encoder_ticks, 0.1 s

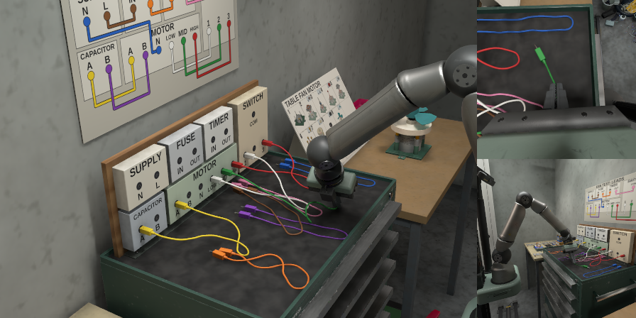R joints 23 21 22 115 -51 54 116, 494 -155 980, 4 -53 -85, -100 -9 1, 2. Torso joints 497. Camera -7 1069 1732, 49 -76 -43, -85 -53 -3
2310,2282,2293,3355,1465,2663,3370,2,497

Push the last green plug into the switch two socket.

2310,2282,2293,3355,1465,2663,3370,22,497
